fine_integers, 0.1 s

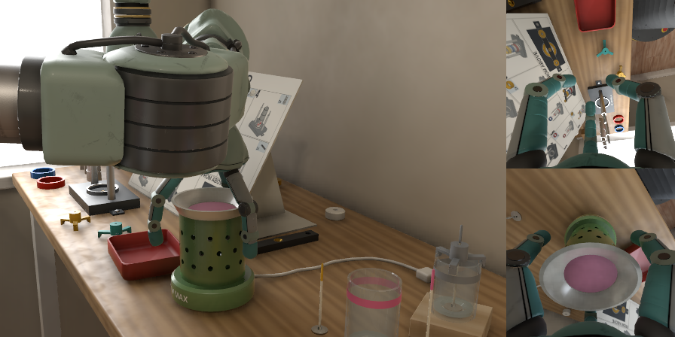R 538 -109 91, 0 1 -100, -23 97 1, 128, tips 0 -72 147, 62 36 146, -62 36 146. L 538 173 201, 0 0 -100, -95 -31 0, 52, tips 0 34 147, 29 -17 147, -29 -17 147. Base. Camera 222 -760 368, 49 84 -25, 87 -50 1
53810,-10869,9114,-3664,31196,89,12761,0,-7202,14662,6208,3586,14638,-6209,3585,14638,53794,17323,20079,25385,-18441,39,5171,0,3441,14666,2897,-1698,14687,-2896,-1700,14687,0,0,0

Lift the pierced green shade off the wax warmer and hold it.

53796,-10801,9011,-3661,31198,89,12769,0,-7193,14667,6290,3616,14710,-6288,3615,14711,53798,17332,20065,25371,-18459,27,5174,0,3425,14706,2924,-1726,14695,-2923,-1728,14695,0,0,0
